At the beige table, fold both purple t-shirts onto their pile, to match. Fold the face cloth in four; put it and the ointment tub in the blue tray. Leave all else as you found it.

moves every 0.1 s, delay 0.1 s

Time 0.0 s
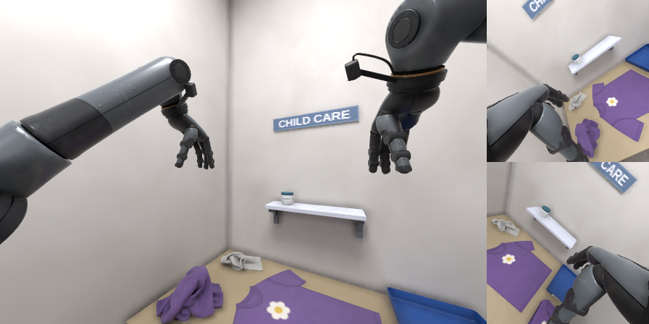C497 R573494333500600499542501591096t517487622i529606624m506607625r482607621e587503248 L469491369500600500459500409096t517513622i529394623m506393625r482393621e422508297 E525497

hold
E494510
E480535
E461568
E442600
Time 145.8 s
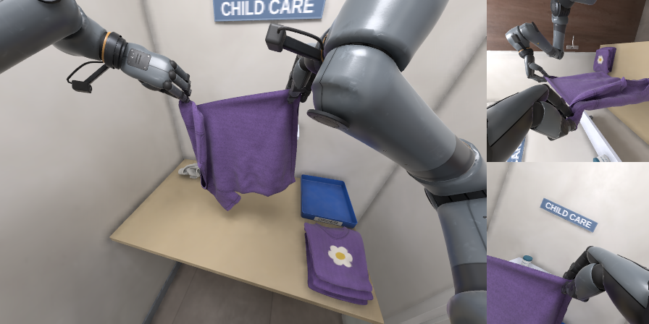C536 R529523352486585550522453585000t515540624i524550625m506551626r487548621e600552305 L460528369532564570409501541000t518460623i524443626m506449626r487452621e390527275 E496536

R499500500500500499500e503495498 L499501499501502500500
R498500500e503492497 L498503499502503500500
R497499501500500499500e502490497 L496505500504505501500
R495498501499500498500e500488499 L495507500505506501500
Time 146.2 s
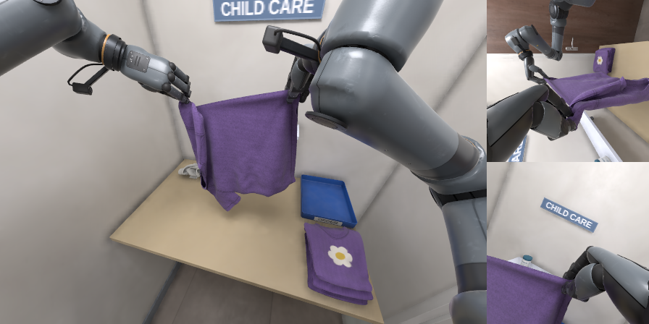C536 R528523352487585550522453585000t515540624i524550625m506551626r487548621e601549305 L460529369535562570411499545000t518459623i524443626m506449626r487452621e389528275 E496536

R494498502499500497500e500488500 L495509500506507500500
R494498503500500497500e500487499 L495509500506508500500
R494499503500501497500e499488500 L494510500506509501500
R494499502499501497500e497488501 L494511500507509501500
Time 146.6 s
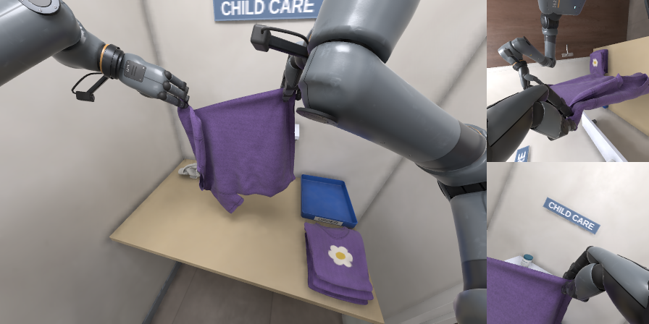C536 R526522353491586550520452586000t515540624i524550625m506551626r487548621e601545305 L458532369541557571415495553000t518459623i524443626m506449626r487452621e388530274 E496536

R493499502499500497500e496488501 L495511500507509501500
R493499503499500498500e498489500 L495510499506509501500
R493499503499500498500e497488500 L494510500506509500500
R493499502500500497500e496490501 L495510500507509500500
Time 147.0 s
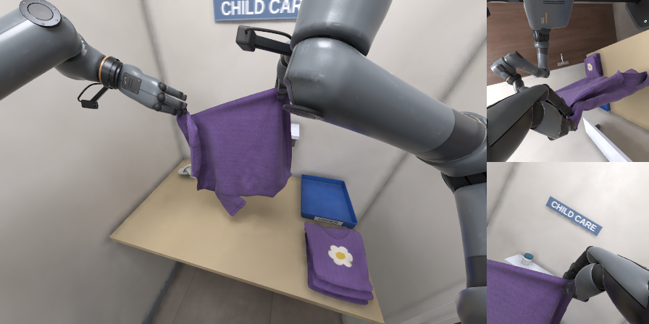C536 R523522355495587548519453586000t515540624i524550625m506551626r487548621e599539305 L456537369552550570425488564000t519459623i524442626m506449626r487452621e387534275 E496536

R493498502500501497500e496489501 L495510500507508501500
R493498503499501497500e495488501 L495510500506508501500
R493498503499500497500e496488500 L495510500506509500500
R494499503499500497500e496490500 L495511500507509501500e500514505
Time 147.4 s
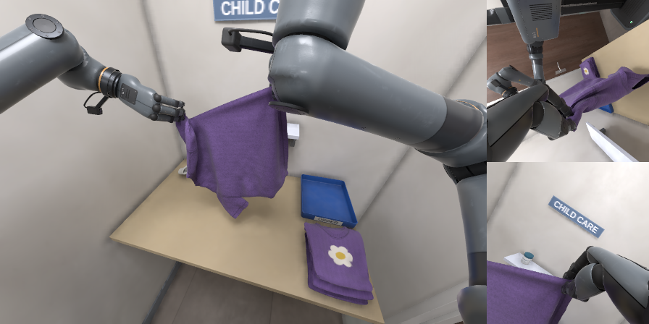C536 R520522356500588548518453586000t515540624i524550625m506551626r487548621e597535306 L455541369559544568432482571000t519459623i524442626m506449626r487452621e387537275 E496536

R494499503500500497500e495490500 L495510500507509501500e500518506
R493499502500500497500e495490500 L495510500506509501500e501518507
R493499502499500498500e494490500 L494510501506508500500e502517506
R494499502499501498500e494490500 L495510500507508500500e502517506
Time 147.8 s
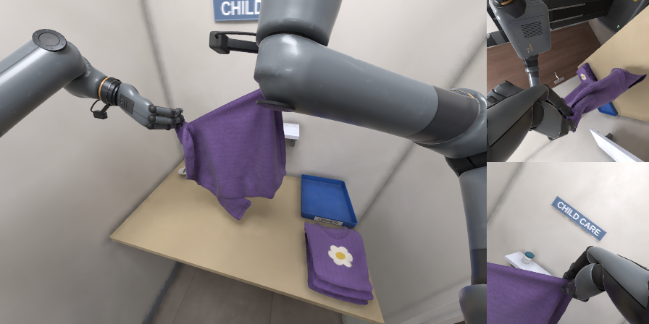C536 R517522357504588547516453587000t515540624i524550625m506551626r487548621e594529306 L452545369569537563443473578000t519459623i524442626m506449626r487452621e388545278 E496536

R495498502500501497500e495490500 L495509500506508501500e503515506
R495499502e496490499 L496507500505507501500e503511505
R496500502499500499500e498491498 L498505500504505500500e503509504
R498499501499500499500e499492497 L499504500503503500500e502508503
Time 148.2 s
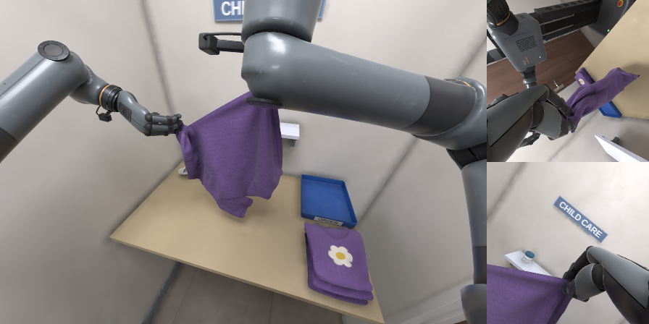C536 R515522358507588546515453587000t515540624i524550625m506551626r487548621e592525305 L451549369575532558452467581000t519459623i524442626m506449626r487452621e389551280 E496536

L499502500
hold
hold
hold
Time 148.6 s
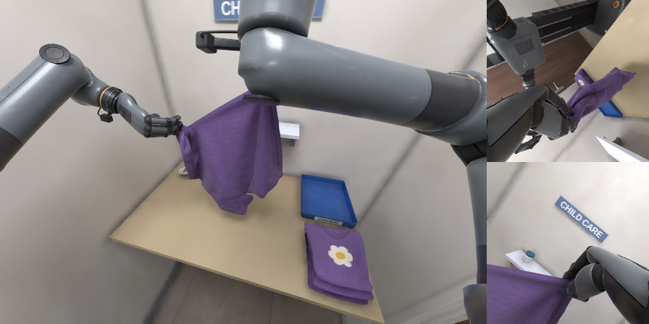C536 R515521358508588546515453587000t515540624i524550625m506551626r487548621e592524305 L451549369575532558453465581000t519459623i524442626m506449626r487452621e389552281 E496536

hold
hold
hold
hold
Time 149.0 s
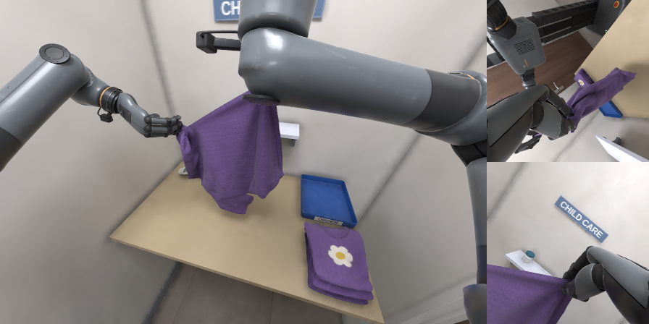C536 R515521358508589546515453587000t515540624i524550625m506551626r487548621e592524305 L451549369575532558452465581000t519459623i524442626m506449626r487452621e389551281 E496536

hold
hold
hold
hold
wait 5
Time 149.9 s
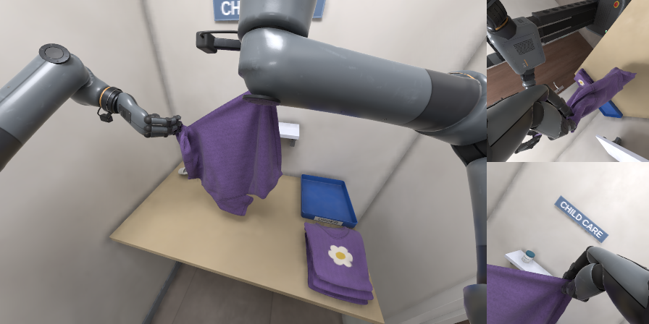C536 R515521358508589546515453587000t515540624i524550625m506551626r487548621e592524305 L451549369575532558452465581000t519459623i524442626m506449626r487452621e389551281 E496536

hold
hold
hold
hold
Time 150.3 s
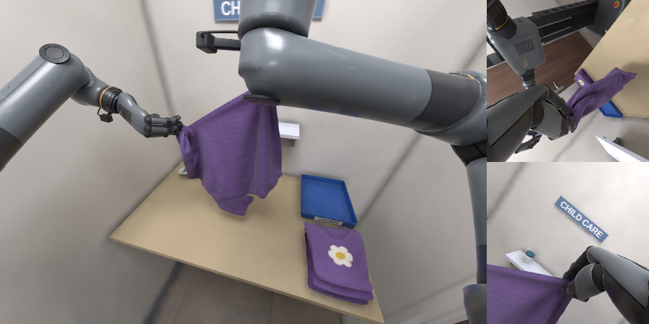C536 R515521358508588546515453587000t515540624i524550625m506551626r487548621e592524305 L451549369575532558452465581000t519459623i524442626m506449626r487452621e389551281 E496536

hold
hold
hold
hold
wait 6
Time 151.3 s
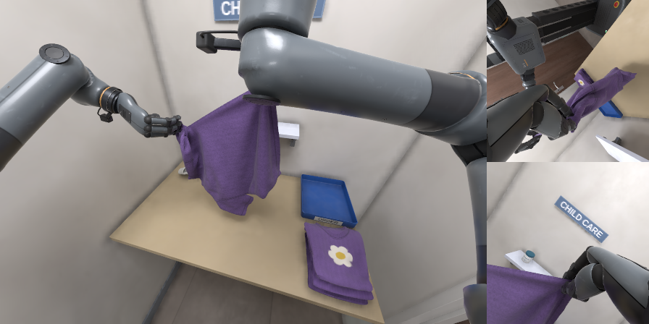C536 R515521358508589546515453587000t515540624i524550625m506551626r487548621e592524305 L451549369575532558452465581000t519459623i524442626m506449626r487452621e389551281 E496536

hold
hold
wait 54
R499499500500500499500 L501502499499499501500
R498499500500501498500e498492498 L503505499499498501500e499506499
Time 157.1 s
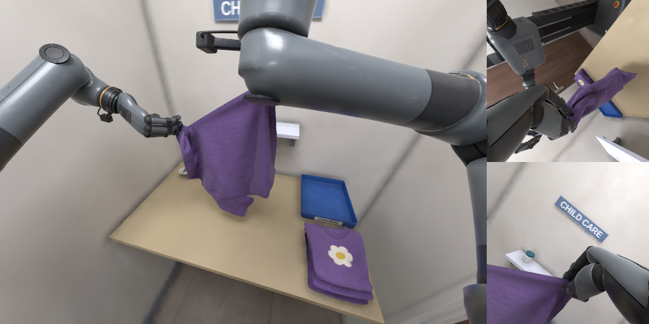C536 R515521358508588546515453587000t515541624i524550625m506551626r487548621e592524305 L451549369575532558452466581000t519459623i524442626m506449626r487452621e389551281 E496536

R496498500500501498500e495488497 L505509498498497500500e498510498
R494497500500502497500e492488499 L506511497497496500500e497510496
R493497501500502496500e489488500 L507513497496494501500
R492497501499502495500e487488501 L508515497496494501500
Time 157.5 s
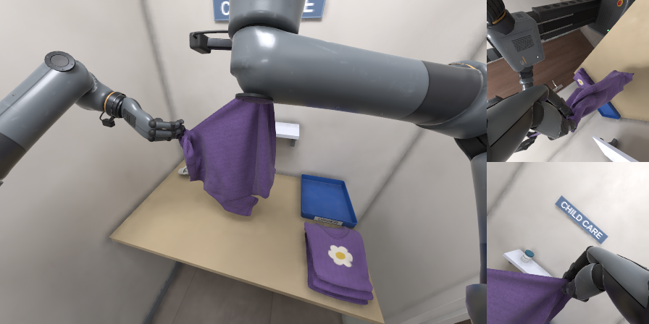C536 R513521359513588545515453587000t515541624i524550625m506551626r487548621e588519304 L453553368572535560448468580000t519459623i524442626m506449626r487452621e388555279 E496536

R492497501499502495500e486488501 L509516496496494500500
R492496502499503495500e486487500 L509516496496494500500
R493496502500503495500e486487499 L509516496496493501500
R492497501500502495500e487488499 L508516497496493501500
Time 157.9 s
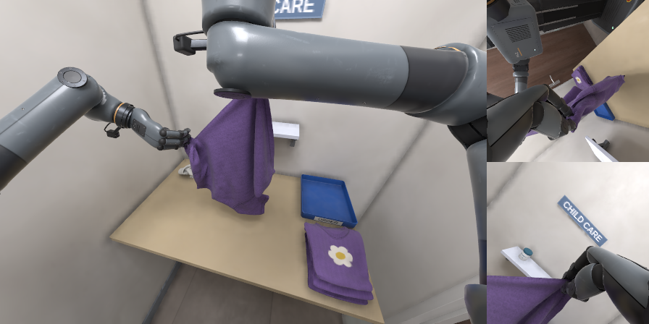C536 R510519360521588543515453587000t515541624i524550625m506551626r487548621e582513304 L457561367566539565441473576000t519459623i524442626m506449626r487452621e385557275 E496536

R492497501499502496500e487489499 L508516497496494501500
R493497502499503496500e486489498 L509516496496494500500
R494497502500503496500e487489497 L508515497496494500500
R494497501500502496500e489490497 L507513497496495501500
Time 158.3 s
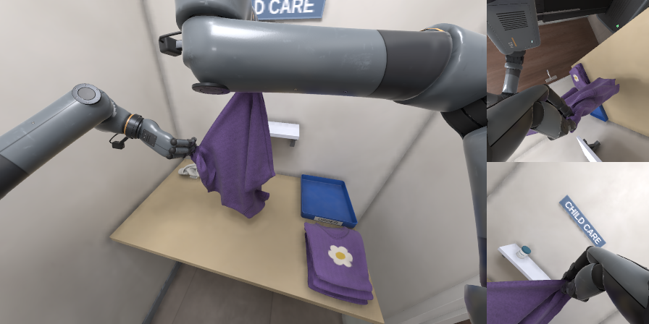C536 R507518360529586542515453587000t515541624i524550625m506551626r487548621e576508304 L460567366559543568434477571000t519459623i524442626m506449626r487452621e384557273 E496536

R495497501500501497500e492491497 L505509498497496501500
R497498500e495492496 L504506498
R499499500500500499500 L502504499
hold
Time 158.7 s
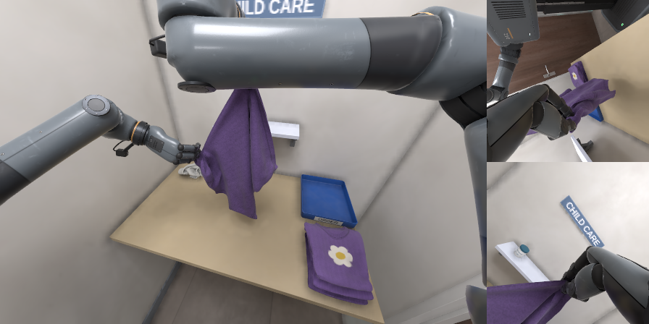C536 R505518361533585541514453587000t515541624i524550625m506551626r487548621e574506302 L462571365555546569431479569000t518459623i524442626m506449626r487452621e384557272 E496536

hold
hold
L500500500500499500500
R501499499
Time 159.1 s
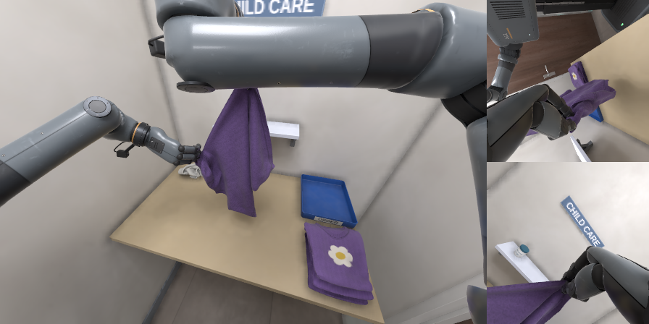C536 R505518361533585541514453587000t515541624i524550625m506551626r487548621e574506302 L462572365555546569431479569000t518459623i524442626m506449626r487452621e384557272 E496536

hold
Lt504464479i498527487m500514492r500499500
Lt501481491i499513494m500501497r499490502
Lt499511500i501490499m500485500r498479502
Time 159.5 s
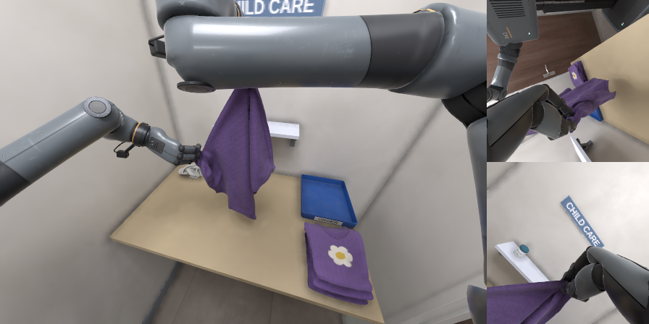C536 R505518361533585541514452587000t515541624i524550625m506551626r487548621e574506302 L462572365555546570430479568000t519459623i524442626m506449626r487452621e384557272 E496536

Lt498529501i502479499m500474500r497471500
Lt499532500i502478498m500477499r498479499
Lt499521500i501485499m500483498r499490499
Lt500507500m500492499r499495499
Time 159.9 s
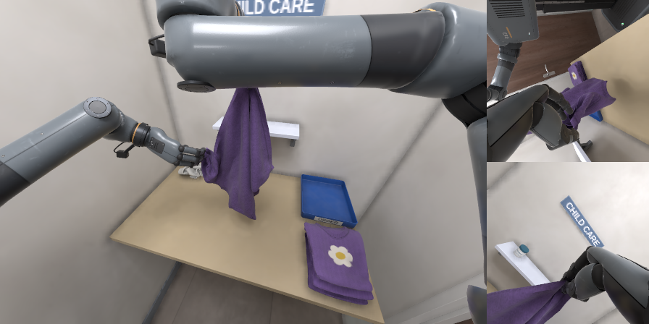C536 R505518361533585541514452587000t515541624i524550625m506551626r487548621e574506302 L462572365555546570430479568040t517482624i526424625m506426626r485424622e384557272 E496536

Lt500501500i500499500m500497500
Lt500499500
Lr500499500
Lt500499500
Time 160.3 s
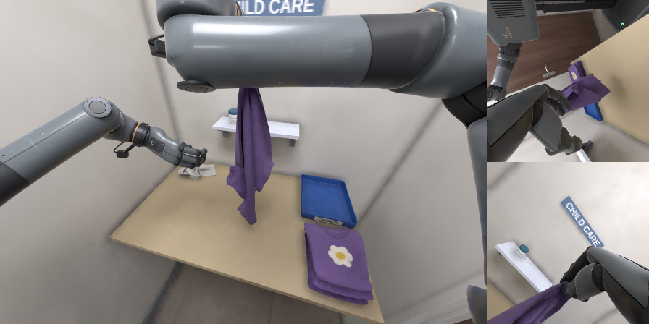C536 R505518361533585541514452587000t515541624i524550625m506551626r487548621e574506302 L462572365554546570430479568053t517488624i527419624m506419624r484419621e384557272 E496536

hold
hold
hold
hold
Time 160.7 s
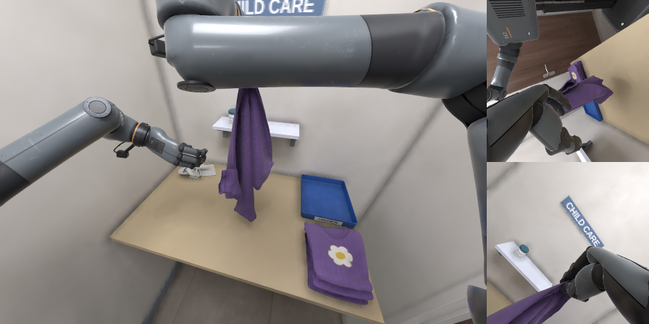C536 R505518361533585541514453587000t515541624i524550625m506551626r487548621e574506302 L462572365555546570430479568052t517488624i527419624m506419624r484419621e384557272 E496536

hold
hold
hold
hold
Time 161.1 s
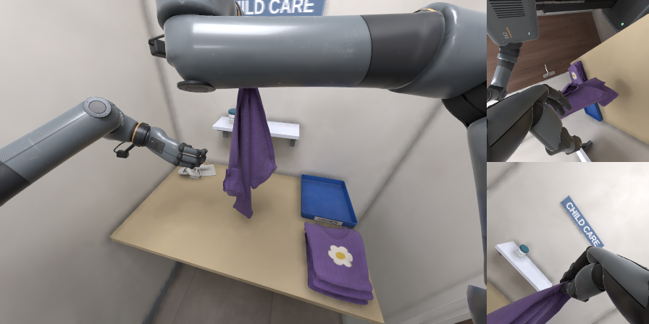C536 R505518361533585541514453587000t515541624i524550625m506551626r487548621e574506302 L462572365555546570430479568052t517488624i527419624m506419624r484419621e384557272 E496536

hold
hold
hold
hold
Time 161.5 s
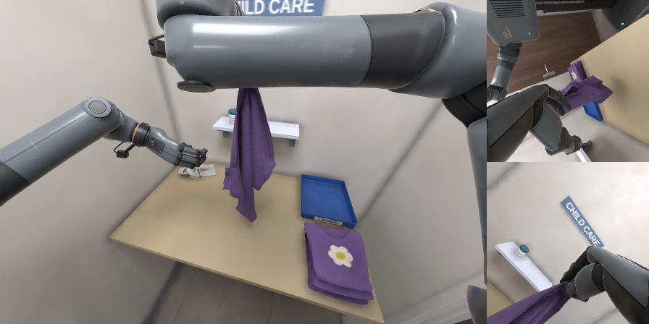C536 R505518361533585541514453587000t515541624i524550625m506551626r487548621e574506302 L462572365555546570430479568052t517488624i527419624m506419624r484419621e384557272 E496536

hold
hold
hold
L498496496498498500500
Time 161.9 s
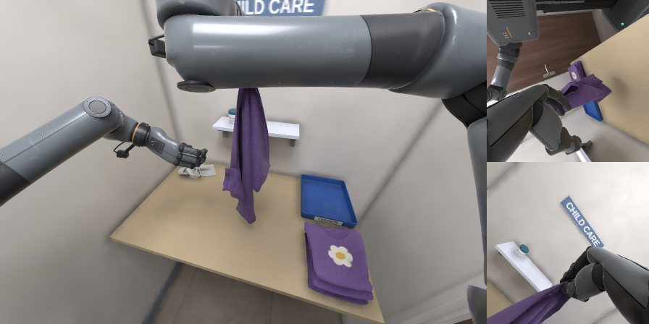C536 R505518361533585541514453587000t515541624i524550625m506551626r487548621e574506302 L462572365555546570430479568052t517488624i527419624m506419624r484419621e384557272 E496536

L496492492496496500500
L493487487494492500500
L491484483493490500500
L488482481491488501500
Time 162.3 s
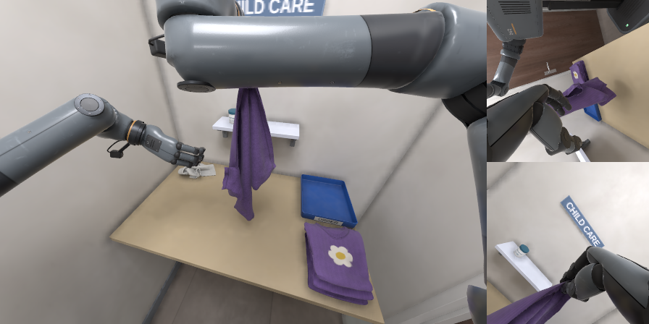C536 R505518361533585541514453587000t515541624i524550625m506551626r487548621e574506302 L460569362550550571426483565052t517488624i527419624m506419624r484419621e382554268 E496536

L487483481489486501500
L488488487489486500500
L488494493488487499500
L487498498487487499500
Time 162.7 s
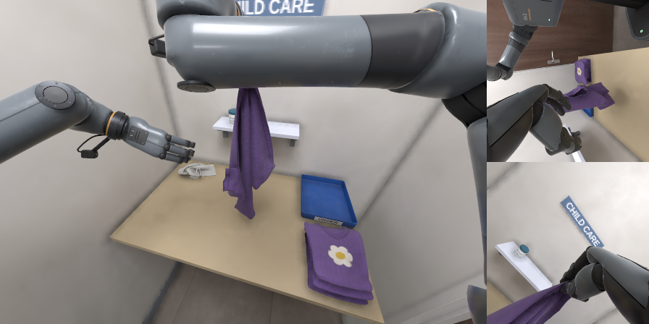C536 R505518361533585541514452587000t515541624i524550625m506551626r487548621e574506303 L454562355534562571413492549052t517488624i527419624m506419624r484419621e378545259 E496536

L486500500487487500500
L485501500487487500500
L484502500487487500500
L484502501487487500500
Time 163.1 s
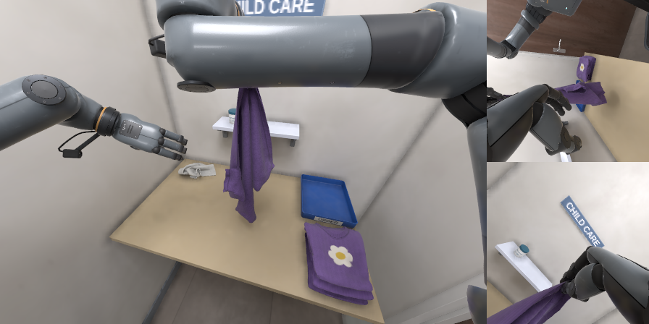C536 R505518361533585541514453587000t515541624i524550625m506551626r487548621e574506302 L447563354521575562405501531052t517488624i527419624m506419624r484419621e378542256 E496536

L484503502487487499500
L483504502487488499500
L483504502487488500500
L484504502487487500500
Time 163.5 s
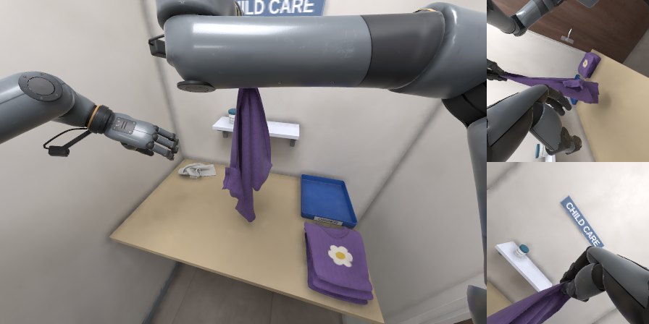C536 R505518361533585541514453587000t515541624i524550625m506551626r487548621e574506302 L439565354512586550401506512052t517488624i527419624m506419624r484419621e379541257 E496536

L485505503487487500500
L486504503487487499500e502496504
L486505503487487499500
L487505503488487500500
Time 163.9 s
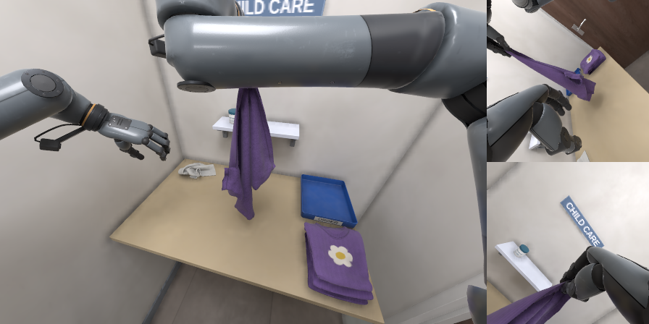C536 R505518361533585541514452587000t515541624i524550625m506551626r487548621e574506302 L432567355505594533401508491052t517488624i527419624m506419624r484419621e379540259 E496536

L488505502487488500500
L490505502487487500500
L492506502487487500500
L495505502487487500500
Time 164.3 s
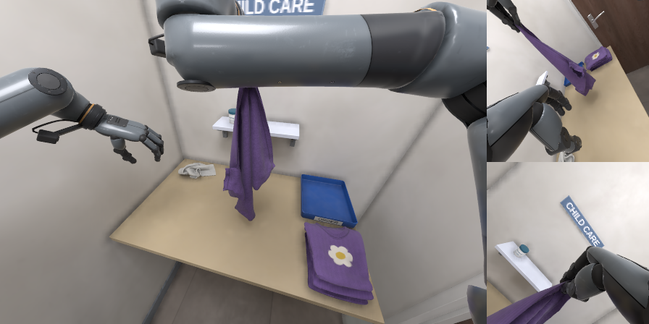C536 R505518361533585541514452587000t515541624i524550625m506551626r487548621e574506302 L428569355501599514404505471052t517488624i527419624m506419624r484419621e380541262 E496536

L496505502488488499500
L498504502489489495500
L498504501489489492500
L498505500489489490500
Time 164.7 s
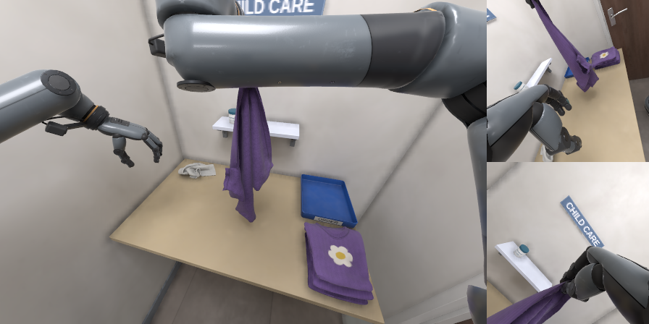C536 R505518361533585541514453587000t515541624i524550625m506551626r487548621e574506302 L426571356505600497411503454052t517488624i527419624m506419624r484419621e381542265 E496536

L498506501490490489500
L499505501490490488500
L500505500490490488500
L500505500490490489500
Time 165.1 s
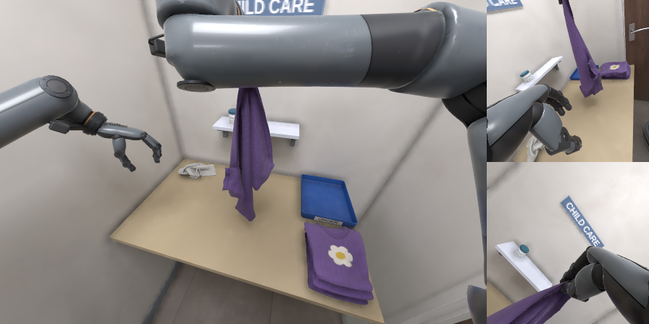C536 R505518361533585541514453587000t515541624i524550625m506551626r487548621e574506302 L426574355523596483421509440052t517488624i527419624m506419624r484419621e381544265 E496536

L500506500490489489500
L501506500490489488500
Ri498475487 L501506499490489488500
L502506499490490489500
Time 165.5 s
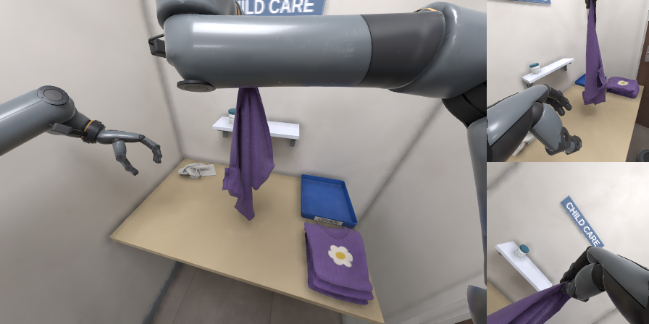C536 R505518361533585541514453587000t515541624i524550625m506551626r487548621e574506302 L427576355542587475433511427052t517488624i527419624m506419624r484419621e380546263 E496536

L504506499490490489500
L505505499491491490500e498500495
L505505499493492491500e498499495
L504504499495494494500
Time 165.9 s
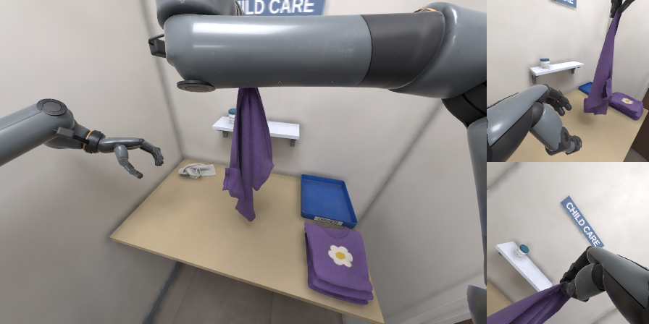C536 R505518361533585541514453587000t515540624i524550625m506551626r487548621e574506302 L429579355559575471446510417052t517488624i527419624m506419624r484419621e379547261 E496536

L502503499496496496500
L501501499498498497500
L501500500499499499500
L501500500
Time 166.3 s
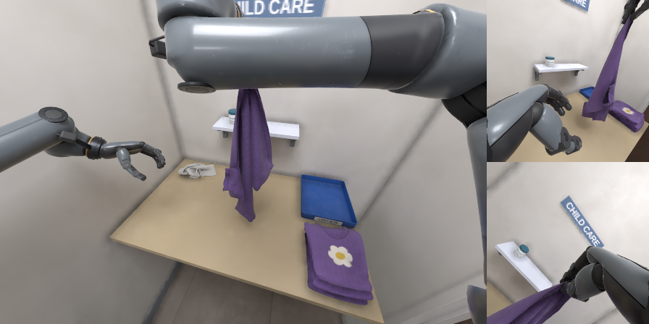C536 R505518361533585541514453587000t515540624i524550625m506551626r487548621e574506302 L430579354565570471451509413052t517488624i527419624m506419624r484419621e379547260 E496536

hold
hold
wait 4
L503500500500499499500
L507500500499499498500
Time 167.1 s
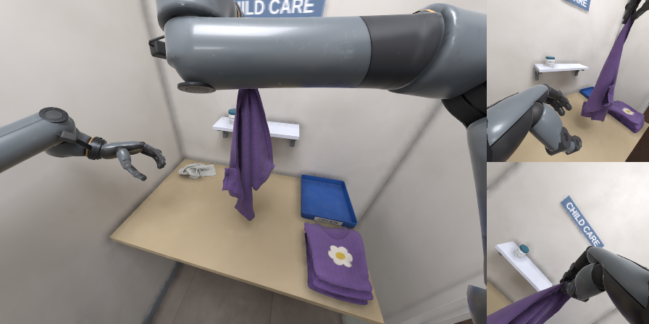C536 R505518361533585541514453587000t515540624i524550625m506551626r487548621e574506302 L431579355565570471452509413052t517488624i527419624m506419624r484419621e379547260 E496536

L511501500498498497500
L515502501498497495500
L517503501497497494500
L520503501496496494500
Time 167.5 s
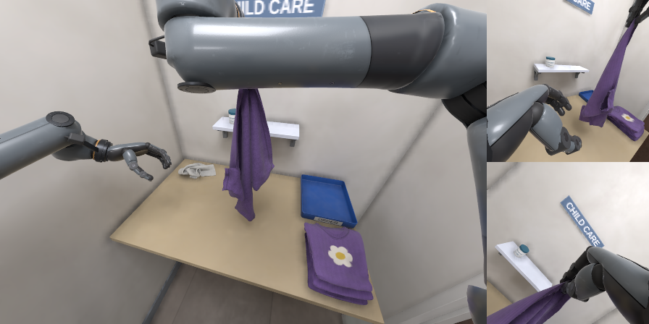C536 R505518361533585541514453587000t515540624i524550625m506551626r487548621e574506302 L437580355571564471455509411052t517488624i527419624m506419624r484419621e379548261 E496536

L521503500496496494500
L521503500496496494500
L520504500497496493500e500508500
Re499500500 L520505499497496493500e499513499
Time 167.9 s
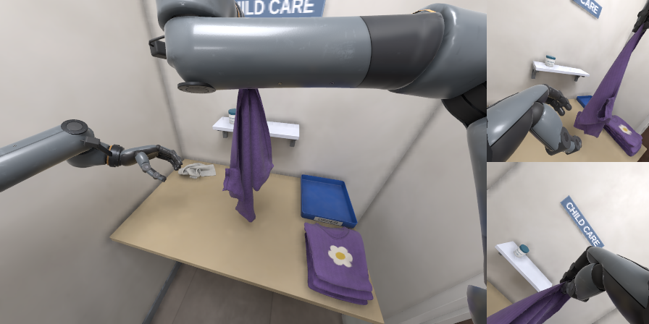C536 R505517361533585541514453587000t515540624i524550625m506551626r487548621e574505302 L446580356578556472461508408052t517488624i527419624m506419624r484419621e379550261 E496536

L520504499496496494500e499515499
L520503499496496494500e499513499
L521505498496496493500e499515498
L521504498497496493500e501515500
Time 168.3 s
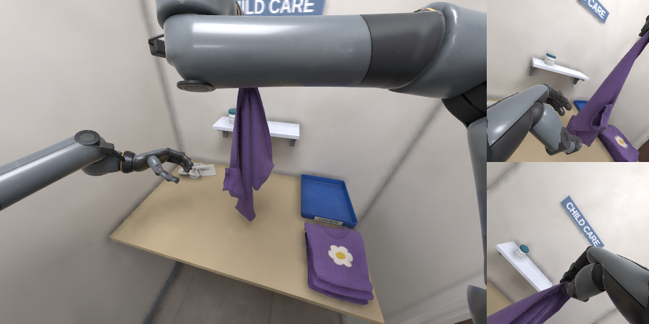C536 R505518361533585541514453587000t515540624i524550625m506551626r487548621e574506302 L454582355584547473467506406052t517488624i527419624m506419624r484419621e379555261 E496536

L521505498496496494500e501515500
L520505498496496494500e501516499
L520505497496496493500e501517498
L520505497497495493500
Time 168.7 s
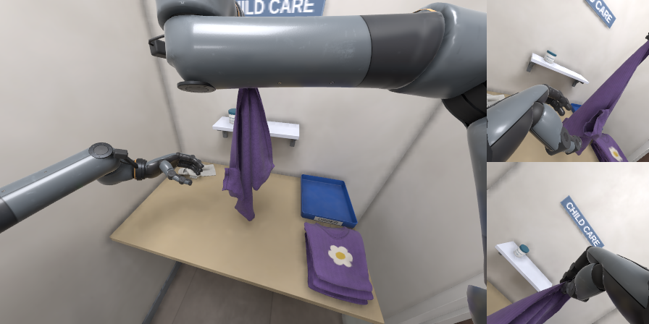C536 R505518361533585541514453587000t515540624i524550625m506551626r487548621e574506302 L464584355590536477474503404052t517488624i527419624m506419624r484419621e379563261 E496536

L521505497497496493500
L521505496496496494500
L521505496497497496500
L520505496499498497500
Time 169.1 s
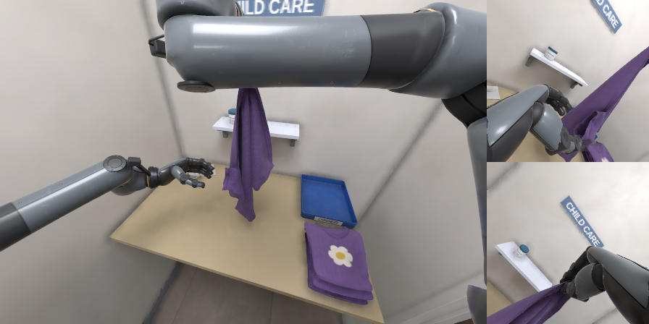C536 R505518361533585541514453587000t515540624i524550625m506551626r487548621e574506302 L473586353594527480479501402052t517488624i527419624m506419624r484419621e380566261 E496536

L520505496
L520505495
L520504495
L520505495
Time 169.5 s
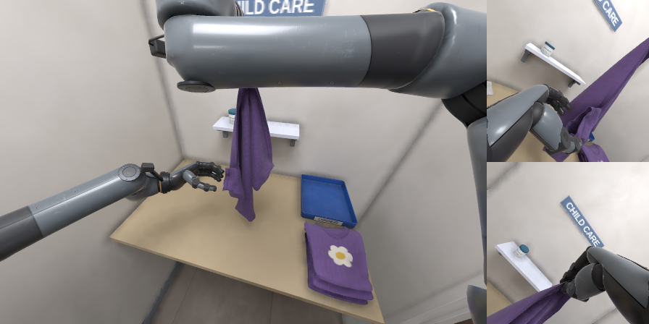C536 R505518361533585541514453587000t515540624i524550625m506551626r487548621e574506302 L482589352595526481480501402052t517488624i527419624m506419624r484419621e381567264 E496536

L518505496
L516505496
L512504497
L508502498
